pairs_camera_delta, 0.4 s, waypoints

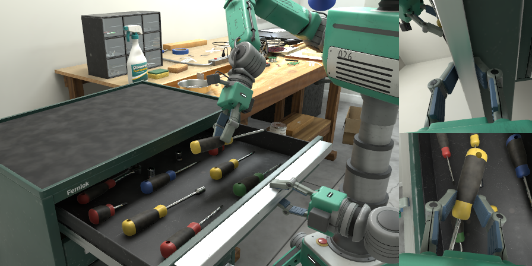R 52 12 846, -32 90 -28, -45 11 89, 29. L 158 121 741, -78 -26 56, -1 92 40, 19. Base. Camera 465, -1 -92 -39

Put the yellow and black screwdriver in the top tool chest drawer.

R: position x=-7 y=+74 z=-29 rotation rx=+10.5 ry=-26.3 rz=+5.4 grip=-29 | L: position x=+0 y=+0 z=-2 rotation rx=-1.0 ry=+0.4 rz=-1.1 grip=-19 | base forward=+0 left=+0 turn_left=+0.0
